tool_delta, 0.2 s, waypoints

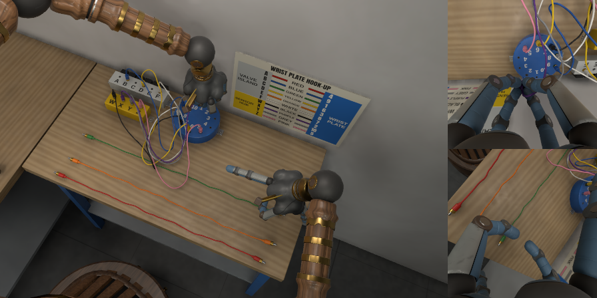R 178 1098 405, -36 90 25, 45 -7 89, 21, tips 0 -21 162, 146 0 157, 0 20 163, -146 0 158. L -3 1063 713, 9 99 11, -95 12 -30, 8, tips 0 14 179, 15 -1 178, -1 -14 179, -13 -1 178. Base. Camera 1243, 4 89 45, 100 -5 0

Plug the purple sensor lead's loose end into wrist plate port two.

R475505499504483496501t500500500i500500500m500500500r500500499 L477488518501496495492t500484491i479501487m501522486r521501486 B500500500
